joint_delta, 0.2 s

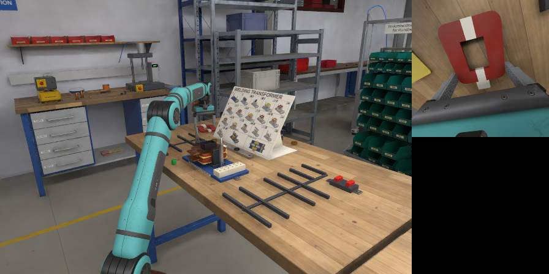R joints -23 35 57 0 88 -36, 920 360 19, 0 0 -100, -85 53 0, 104. Base. Camera -354 -732 495, 72 62 -31, 64 -77 -3

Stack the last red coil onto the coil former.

R500503467499531500490 B500500500
